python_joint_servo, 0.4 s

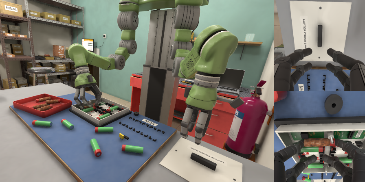R joints -9 -7 47 66 160 126 -30, 499 -32 45, 0 41 -91, -100 1 0, 59, tips 18 -36 147, 18 39 147, -18 14 142, -18 -14 142. L joints 30 1 51 62 63 -151 -148, 471 423 88, 0 0 -100, 100 -2 0, 31, tips 19 24 147, 18 -24 147, -18 -24 146, -18 24 146. Torso joints 709. Base. Camera 878 488 314, -78 -55 -28, -59 80 9
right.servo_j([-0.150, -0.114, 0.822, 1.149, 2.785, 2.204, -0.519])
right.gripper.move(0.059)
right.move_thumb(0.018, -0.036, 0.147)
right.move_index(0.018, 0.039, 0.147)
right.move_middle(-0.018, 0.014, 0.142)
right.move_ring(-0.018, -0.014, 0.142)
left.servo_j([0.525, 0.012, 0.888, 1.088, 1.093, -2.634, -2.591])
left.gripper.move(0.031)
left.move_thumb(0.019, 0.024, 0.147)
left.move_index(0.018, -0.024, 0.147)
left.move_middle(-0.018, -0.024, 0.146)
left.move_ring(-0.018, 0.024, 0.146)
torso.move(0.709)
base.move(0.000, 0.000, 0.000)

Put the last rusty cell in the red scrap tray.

right.servo_j([-0.149, -0.117, 0.844, 1.153, 2.766, 2.237, -0.531])
right.gripper.move(0.045)
right.move_thumb(0.018, -0.026, 0.145)
right.move_index(0.018, 0.023, 0.144)
right.move_middle(-0.018, 0.023, 0.144)
right.move_ring(-0.018, -0.023, 0.144)
left.move_thumb(0.019, 0.023, 0.146)
left.move_middle(-0.018, -0.023, 0.146)
left.move_ring(-0.018, 0.023, 0.146)
